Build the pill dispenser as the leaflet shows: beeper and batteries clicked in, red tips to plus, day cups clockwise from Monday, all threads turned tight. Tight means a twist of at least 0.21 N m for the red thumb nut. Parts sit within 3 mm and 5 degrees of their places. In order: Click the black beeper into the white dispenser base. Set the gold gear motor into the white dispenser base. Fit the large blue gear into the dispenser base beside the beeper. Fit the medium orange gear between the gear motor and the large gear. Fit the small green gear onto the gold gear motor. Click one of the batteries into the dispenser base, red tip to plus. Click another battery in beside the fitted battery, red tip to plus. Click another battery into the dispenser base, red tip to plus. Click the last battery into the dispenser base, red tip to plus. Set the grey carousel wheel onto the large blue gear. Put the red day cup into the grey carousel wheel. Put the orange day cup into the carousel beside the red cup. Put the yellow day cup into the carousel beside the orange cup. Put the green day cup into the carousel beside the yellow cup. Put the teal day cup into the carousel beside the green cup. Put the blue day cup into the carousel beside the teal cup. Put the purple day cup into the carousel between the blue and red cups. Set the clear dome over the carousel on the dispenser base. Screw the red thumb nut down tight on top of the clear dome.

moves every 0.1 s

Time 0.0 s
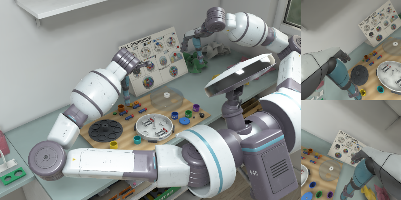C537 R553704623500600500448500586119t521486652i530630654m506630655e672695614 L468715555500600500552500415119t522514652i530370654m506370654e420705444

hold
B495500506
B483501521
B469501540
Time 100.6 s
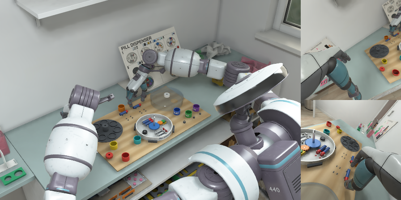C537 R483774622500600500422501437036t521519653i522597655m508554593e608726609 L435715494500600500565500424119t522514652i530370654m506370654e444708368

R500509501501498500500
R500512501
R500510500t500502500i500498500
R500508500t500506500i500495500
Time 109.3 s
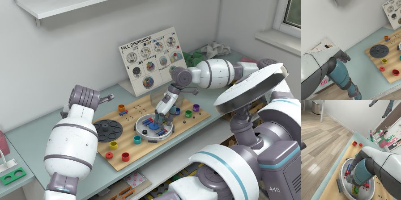C537 R520772570501600501423501436009t522537653i524579654m509555593e647724611 L435715494500600500565500424119t522514652i530370654m506370654e445708368

R500503500
R500505500
R500506500
R500506500
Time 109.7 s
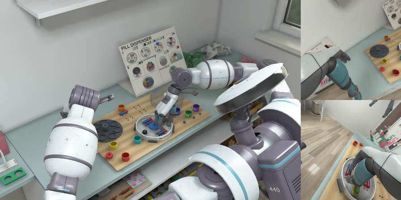C537 R520773570501600501423501436011t521536654i524579654m509555593e647724611 L435715494500600500565500424119t522514652i530370654m506370654e445708368

R500507500
R500509500i499502501
R500510501
R500511502
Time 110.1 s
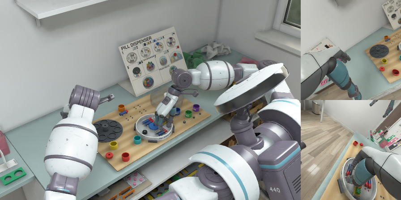C537 R520775569500600500423500436010t521536654i524578654m509555593e647725610 L435715494500600501565500424119t522514652i530370654m506370654e445708368

R500512502i499504501
R500513502
R500514502i499505502
R500501502500500499500
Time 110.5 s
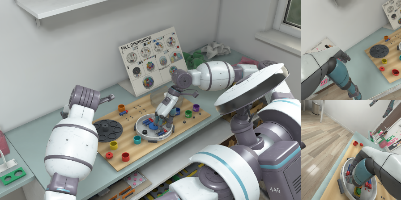C537 R519775569500600500423500436010t521536654i524577654m509555593e647726610 L435715493500600501565500424119t522514652i530370654m506370654e445708368

Ri498507502
hold
Ri499503500
hold
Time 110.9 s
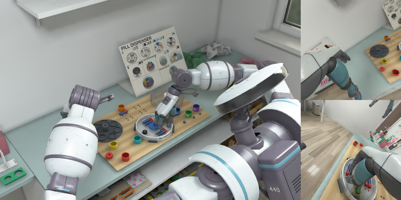C537 R520775570500600499423500436012t521536654i523581655m509555593e648726610 L435715494500600500565500424119t522514652i530370654m506370654e444708368

hold
R500496500
R500488500500500500500t500499500
R498477501t500496500i499504500
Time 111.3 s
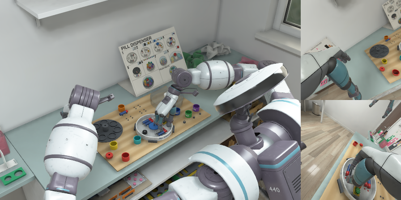C537 R519773570500600499423500436013t521536654i523583656m509555593e647725610 L435715494500600500565500424119t522514652i530370654m506370654e444708368

R495470503t500492500i499505499
R488467508t500490500i499508499e486484503
R479470514t500489499i499509499e477484503
R467476523t500490500i499510500e467488503
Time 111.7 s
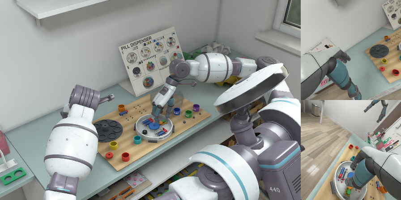C537 R515761573500600500423500436027t521525653i522591655m509555593e643720611 L435715494500600500565500424119t522514652i530370654m506370654e444708368

R457483530e459493503
R450492535501501500500i500503500e452498501
R447499536e450500499
R446505537501501500500e449502496
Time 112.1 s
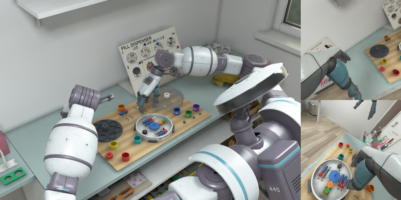C537 R496756586501600499423500436037t521519654i521597655m509555593e624719612 L435715494500600500565500424119t522514652i530370654m506370654e444708368

R448512537e449505494
R450517535e451506492
R454522532e454507491
R461524527e461509490
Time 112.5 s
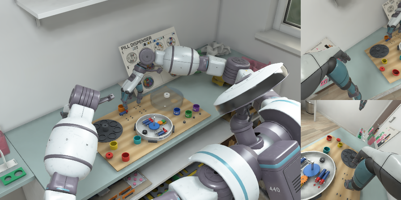C537 R477761600501600499423500437037t521519654i522597655m509555593e604721609 L435715494500600500565500424119t522514652i530370654m506370654e444708368

R469525522e468508491
R478524516502501501500e478508493
R486523510
R493518505
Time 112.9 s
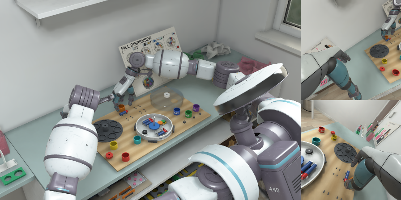C537 R467770607501600500422501437037t521519654i522597655m509555593e593724606 L435715494500600500565500424119t522514652i530370654m506370654e444708368

R498514502
hold
hold
hold
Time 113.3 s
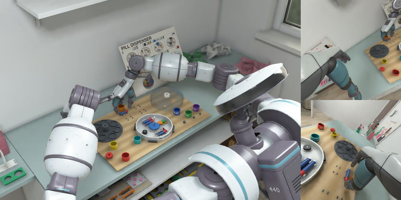C537 R466774607500600501422501437037t521519654i522597655m509555593e593726605 L435715494500600500565500424119t522514652i530370654m506370654e444708368

hold
hold
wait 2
R500505501
R500509501
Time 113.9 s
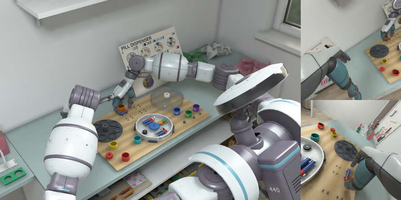C537 R466775607500600501422501437037t521519654i522597655m509555593e593726605 L435715494500600500565500424119t522514652i530370654m506370654e444708368

R500512501499500499500
R500510501t500504500i500498500
R500508500t500507500i500495500
R500506499
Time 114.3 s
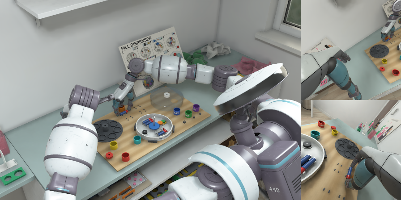C537 R466779608501600500422501437031t521523654i522594655m509555593e593729605 L435715494500600500565500424119t522514652i530370654m506370654e444708368

Rt500505500i500495500
Rt500499500i500495500
Rt500501500i500498500
Rt501506499i501495499m500500498
Rt501512498i501491499m500499496
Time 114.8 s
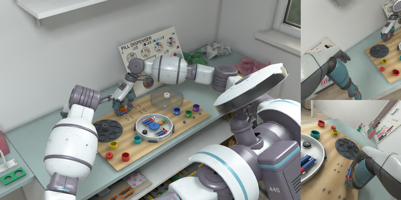C537 R466779607501600500422501437029t521524654i522592655m509555593e593729605 L435715494500600500565500424119t522514652i530370654m506370654e444708368

Rt501513497i501489498
Rt501513498i501488498m500500496
R500498500m500500496
R500494499t502512498m500500496
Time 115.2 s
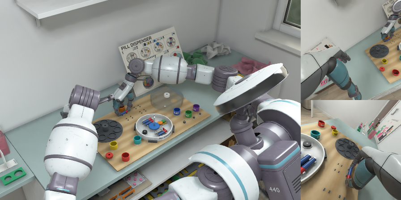C537 R466779607501600500422501437026t521526653i522591655m509554587e593729605 L435715494500600500565500424119t522514652i530370654m506370654e444708368

R502485497m500500496
R506476494e508486504
R514468489m500500496
R523465482
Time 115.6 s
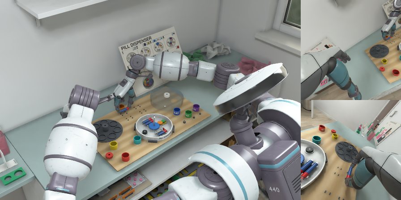C537 R469771605501600500422501437026t521526653i522591655m509554583e596724606 L435715494500600500565500424119t522514652i530370654m506370654e445708368

R533466473500500500500m500500496e536485511
R542468466e544486511
R548471461m500501498e549487510
R550478458e549490508
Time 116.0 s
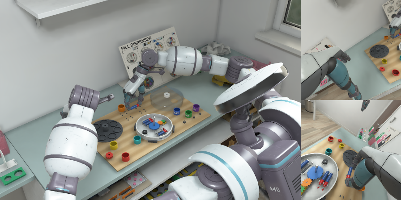C537 R484758592501600501422501438026t522526653i522591655m509555579e613719611 L435715494500600501565500424119t522514652i530370654m506370654e445708368

R551486458e549493506
R550494459e545497503
R546503463499501499500e542501501
R539512468e536505500
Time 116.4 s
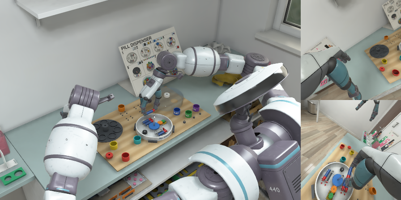C537 R503755576501600501422501438026t522526653i522591655m509555579e631717612 L435715494500600501565500424119t522514652i530370654m506370654e445708368

R529523476e527510499
R518531484e519513499
R509534492e510515498
R504533497e507515499
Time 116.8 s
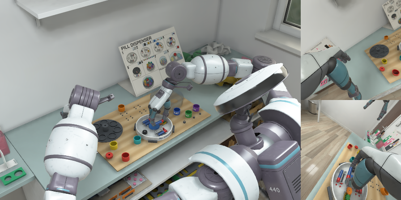C537 R512766569501600501421502438026t522526653i522591655m509555579e639721612 L435715494500600500565500424119t522514652i530370654m506370654e445708368

R500525500e503511499
R500519500
R500510500
R500505499
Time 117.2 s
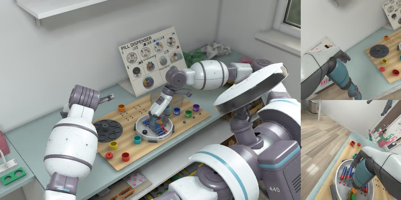C537 R512774569502600500421501438026t522526653i522591655m509555579e640725611 L435715494500600500565500424119t522514652i530370654m506370654e445708368

R500501500500500501500
hold
R500500500
hold
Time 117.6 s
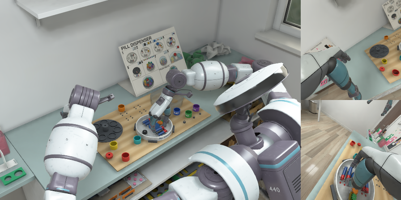C537 R512774569501600500421501438026t522526653i522591655m509555579e640725611 L435715494500600500565500424119t522514652i530370654m506370654e445708368

hold
hold
R500500501500499500500
R500500502500498500500
R500501502
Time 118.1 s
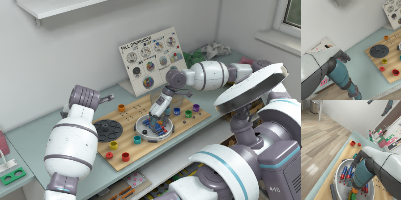C537 R512774569501600500422501437026t522526653i522591655m509555579e640725611 L435715494500600500565500424119t522514652i530370654m506370654e445708368

R500503501t500512498i502488498m500501500
R500503500
R500503500
R500503499
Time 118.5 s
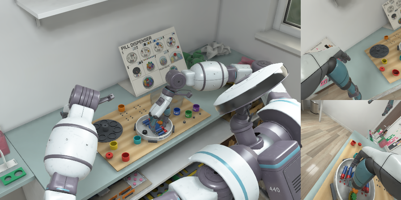C537 R512776569501600500422501437027t521526653i522591655m509556579e640726611 L435715494500600500565500424119t522514652i530370654m506370654e445708368

R500504499
hold
R500501500
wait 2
Rt500506499i500494499
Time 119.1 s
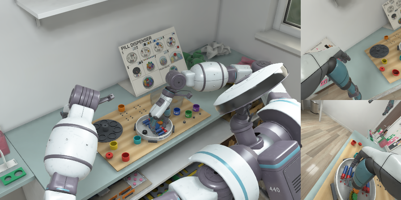C537 R512776569501600500422501437027t521526653i522591655m509556579e640726611 L435715494500600500565500424119t522514652i530370654m506370654e445708368

Rt501500500i500499500
Rt500499500i500501500
hold
Rt500499500i500501500
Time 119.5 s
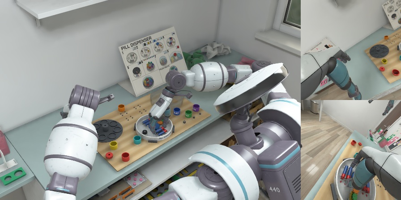C537 R512776569501600500422501437030t521524653i522592655m509556579e640726611 L435715494500600500565500424119t522514652i530370654m506370654e445708368

Ri500501500
Rt500496500i500504500
Rt500496500i500504500
Rt500496500i500502500
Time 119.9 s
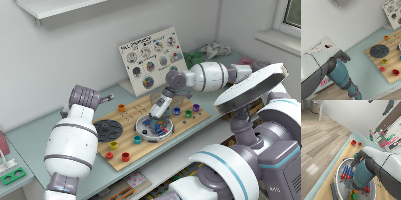C537 R512777569501600500422501437035t521521653i522596655m509556579e640726611 L435715494500600500565500424119t522514652i530370654m506370654e445708368

Rm500499504
Rt501500500m500498508
Rm500498509
Rm500500509
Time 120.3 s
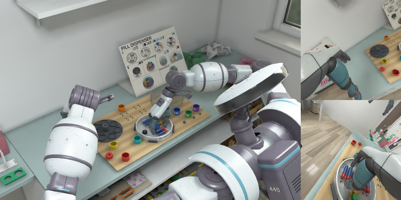C537 R512776569501600500422501437034t522520653i522596655m509554587e640727611 L435715494500600500565500424119t522514652i530370654m506370654e445708368

Rm500500506
hold
Rm500500502
R500496500
R500491500
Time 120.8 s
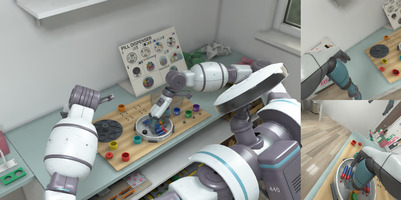C537 R512776569501600500422501437034t522520653i522596655m509554592e640726611 L435715494500600500565500424119t522514652i530370654m506370654e445708368

R500488500
R500489500t500502500i500499500
R501493502t500505500i500495500
R503497503t499508500i500492500
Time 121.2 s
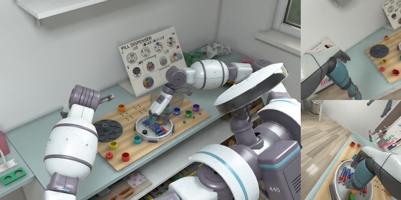C537 R512772569501600500422501437032t522522653i522594655m509554593e640725611 L435715494500600500565500424119t522514652i530370654m506370654e445708368

R505500506t500511500i501490500
R506501507t500511500i501489500
R507501508t500502500i500497500e509495500
R508501508t501512497i502486497m500500497e507496499
